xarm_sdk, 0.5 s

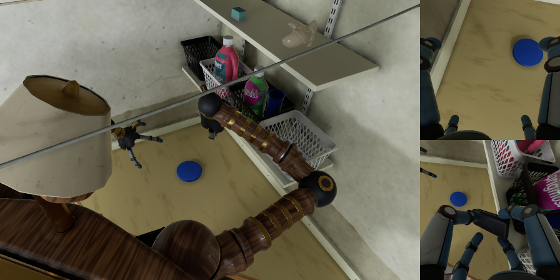R 739 -137 602, 64 3 -76, -6 -99 -10, 62, tips 0 -39 176, 42 -4 177, -4 43 177, -36 0 175. L 869 340 187, 48 -33 -81, 10 -90 43, 195, tips 0 129 166, 129 0 166, 0 -129 166, -129 0 166. Camera -179 -361 1395, 69 20 -69, 30 -95 2
right.set_servo_cartesian([739.1, -136.8, 601.9, -172.8, -39.6, -8.3])
right.set_gripper_position(270)
right.move_thumb(0.0, -38.8, 175.9)
right.move_index(41.9, -3.9, 176.7)
right.move_middle(-3.6, 42.8, 176.8)
right.move_ring(-36.3, 0.0, 175.1)
left.set_servo_cartesian([868.8, 339.8, 187.1, 152.2, -23.5, 18.1])
left.set_gripper_position(850)
left.move_thumb(0.0, 128.9, 166.1)
left.move_index(128.6, 0.0, 166.4)
left.move_middle(-0.1, -129.2, 166.5)
left.move_ring(-129.2, 0.2, 166.1)

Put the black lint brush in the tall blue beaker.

right.set_servo_cartesian([726.6, -189.4, 705.1, -198.6, -44.3, 17.9])
right.set_gripper_position(206)
right.move_thumb(0.0, -38.6, 175.8)
right.move_index(36.6, -0.1, 174.8)
right.move_middle(0.0, 36.4, 174.8)
right.move_ring(-35.6, 0.0, 174.6)
left.set_servo_cartesian([868.6, 339.8, 187.1, 152.2, -23.5, 18.1])
left.move_thumb(0.0, 129.2, 166.0)
left.move_middle(0.0, -129.2, 166.5)
left.move_ring(-129.2, 0.3, 166.2)
